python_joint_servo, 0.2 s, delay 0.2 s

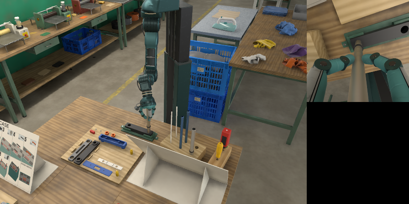R joints -59 8 113 15 -84 160, 260 349 161, 0 1 -100, -14 -99 -1, 17, tips 0 -16 153, 15 9 152, -15 8 153. Torso joints 684. Base. Camera 703 1496 1166, -31 -75 -59, -92 40 -2
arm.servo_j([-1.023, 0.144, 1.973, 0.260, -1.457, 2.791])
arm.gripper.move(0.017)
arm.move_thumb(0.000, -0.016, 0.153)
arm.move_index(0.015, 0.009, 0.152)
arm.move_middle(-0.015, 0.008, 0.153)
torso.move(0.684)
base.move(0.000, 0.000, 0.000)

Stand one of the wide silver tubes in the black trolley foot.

arm.servo_j([-1.023, 0.143, 1.971, 0.260, -1.455, 2.791])
arm.gripper.move(0.030)
arm.move_thumb(0.000, -0.024, 0.153)
arm.move_index(0.022, 0.013, 0.153)
arm.move_middle(-0.022, 0.013, 0.153)
